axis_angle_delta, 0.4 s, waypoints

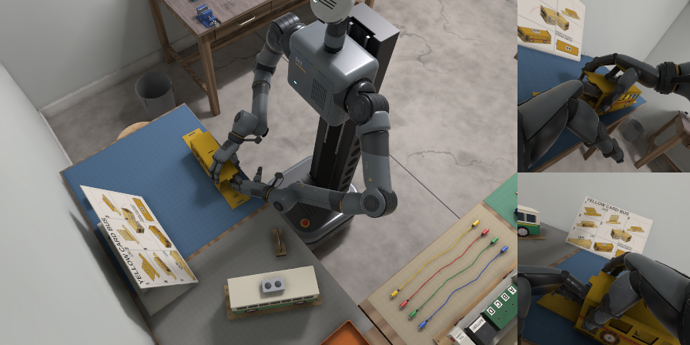R 482 -28 64, 28 36 -89, 95 -1 30, 87, tips 19 -9 123, 28 96 125, 6 94 125, -14 42 56. L 407 -7 42, -33 -86 -38, -93 37 -2, 96, tips 17 13 122, 29 -106 123, 6 -107 125, -18 -108 121. Base. Camera 815 711 1430, -28 -43 -86, -82 57 -2

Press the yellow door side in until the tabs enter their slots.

right position: 0.8 -0.2 -1.2; rotation: 0.89 0.07 -0.46 1.1; gripper: 6.9; thumb: -0.1 3.3 0.3; index: -0.1 -1.7 0.1; middle: 0.0 -1.1 -0.1; ring: 0.0 0.1 0.1
left position: 0.0 0.0 -0.6; rotation: 0.30 0.95 -0.06 1.9; thumb: 0.0 0.0 0.0; index: 0.0 0.0 -0.1; middle: 0.0 0.0 0.0; ring: 0.1 0.7 0.2
base: 0.0 0.0 0.0
